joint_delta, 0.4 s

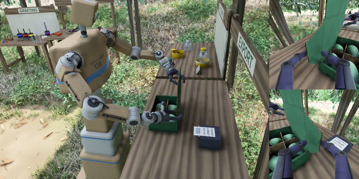R joints 55 41 -73 65 -14 23 146, 593 -196 176, 58 74 -34, 79 -62 0, 40, tips 0 -29 146, 0 28 146. L joints 41 28 -26 56 -51 9 113, 593 190 174, 58 -74 -34, -79 -62 0, 40, tips 0 28 146, 0 -28 147. Torso joints 585. Base. Camera 674 -1210 921, -25 83 -49, 97 24 -9

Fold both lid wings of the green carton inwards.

R500500500500500500500489t500506500i500495500 L499501501502500500501489t500494500i500505500 B500500500
